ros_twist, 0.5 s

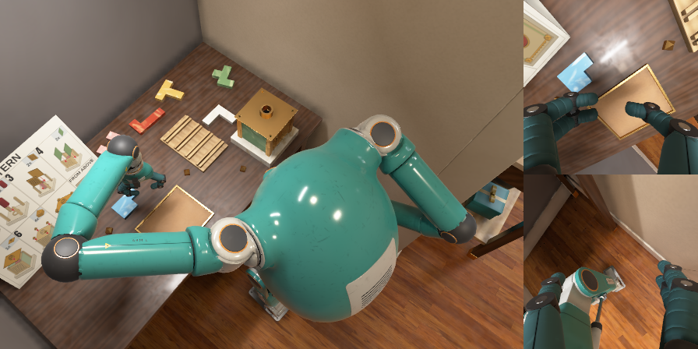R 36 -259 577, 40 -1 -91, -54 -81 -23, 126, tips 0 -75 146, 12 74 147, -12 74 147. L 420 273 915, -1 1 -100, -50 -86 -1, 33, tips 0 27 130, 12 -23 130, -12 -24 130. Base. Camera -144 363 2012, 30 -31 -90, -68 -74 3

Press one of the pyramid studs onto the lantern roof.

right_twist: {linear: {x: 0.000, y: 0.000, z: 0.000}, angular: {x: 0.00, y: 0.00, z: 0.00}}
right_gripper: {position: 0.126}
right_thumb: {thumb_x: 0.000, thumb_y: 0.000, thumb_z: 0.000}
right_index: {index_x: 0.000, index_y: 0.000, index_z: 0.000}
right_middle: {middle_x: 0.000, middle_y: 0.000, middle_z: 0.000}
left_twist: {linear: {x: 0.032, y: 0.238, z: -0.091}, angular: {x: -0.03, y: 0.00, z: -0.40}}
left_gripper: {position: 0.034}
left_thumb: {thumb_x: 0.000, thumb_y: 0.000, thumb_z: 0.000}
left_index: {index_x: 0.000, index_y: 0.000, index_z: 0.000}
left_middle: {middle_x: 0.000, middle_y: 0.000, middle_z: 0.000}
cmd_vel: {linear: {x: 0.000, y: 0.000}, angular: {z: 0.000}}
